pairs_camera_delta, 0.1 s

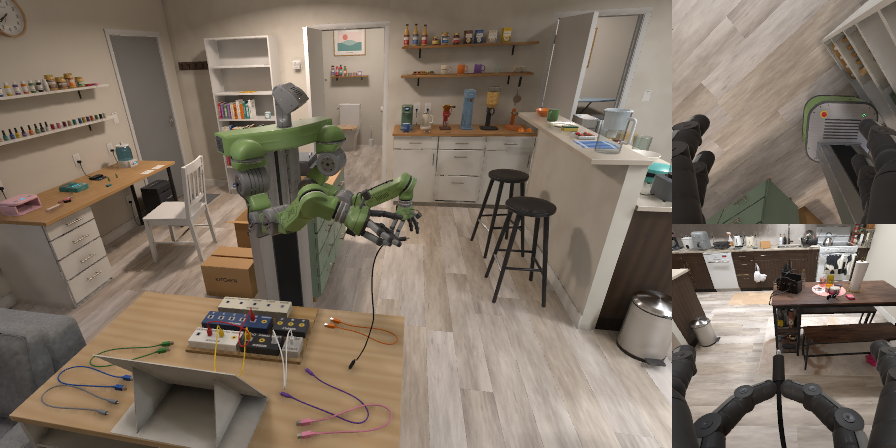R 169 30 1032, 93 38 -1, -18 43 -89, 126, tips 18 -84 142, 18 82 143, -18 4 140, -18 -15 140. L 313 51 1709, 3 90 43, -79 29 -55, 126, tips 18 74 147, 18 -74 147, -18 -74 147, -18 74 147. Base. Camera 1775, -4 -90 -43

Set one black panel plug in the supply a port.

R: position x=+1 y=-19 z=-11 rotation rx=-0.3 ry=+0.8 rz=+0.5 thumb thumb_x=+0 thumb_y=+0 thumb_z=+0 index index_x=+0 index_y=+0 index_z=+0 middle middle_x=+0 middle_y=-12 middle_z=-7 ring ring_x=+0 ring_y=+10 ring_z=-5 | L: position x=+0 y=+0 z=+0
